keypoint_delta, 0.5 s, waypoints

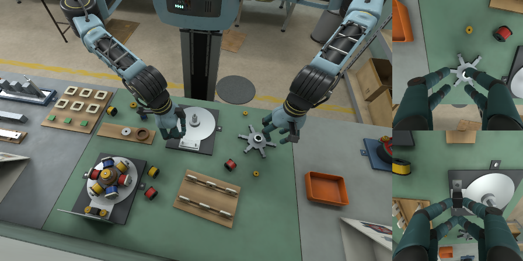R -58 546 336, 24 97 0, 17 -5 98, 11, tips 19 -14 130, 19 14 131, -19 5 128, -19 -5 128. L 257 530 314, 0 100 0, -98 0 19, 26, tips 19 21 131, 19 -21 131, -19 -21 131, -19 21 131. Base. Camera 647, 0 85 53, 100 0 0

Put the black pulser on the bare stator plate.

R553525487502500511499501489t500522489i500468480m500476484r500524483 L500500500495500501504500500t500500501i500500500m500500500r500500501 B500500500
